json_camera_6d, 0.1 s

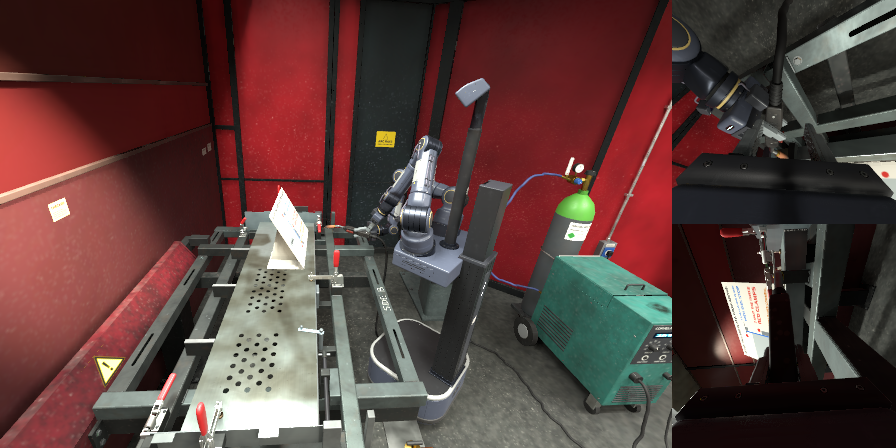R 118 52 1758, -96 10 -24, -2 90 45, 29. L 197 19 1683, -41 66 63, -51 40 -76, 58. Base. Camera 836, 5 -91 -41
{"right": {"position": [0.118, 0.052, 1.758], "rotation": [-0.264, -0.434, 0.861, -0.020, 0.895, 0.445], "gripper": 0.029}, "left": {"position": [0.197, 0.019, 1.683], "rotation": [0.759, 0.629, -0.170, -0.506, 0.405, -0.762], "gripper": 0.058}, "base": [0.000, 0.000, 0.000]}

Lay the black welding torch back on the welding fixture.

{"right": {"position": [0.121, 0.056, 1.767], "rotation": [-0.378, -0.424, 0.823, -0.059, 0.898, 0.435], "gripper": 0.000}, "left": {"position": [0.223, 0.029, 1.702], "rotation": [0.779, 0.623, -0.065, -0.391, 0.403, -0.828], "gripper": 0.058}, "base": [0.000, 0.000, 0.000]}
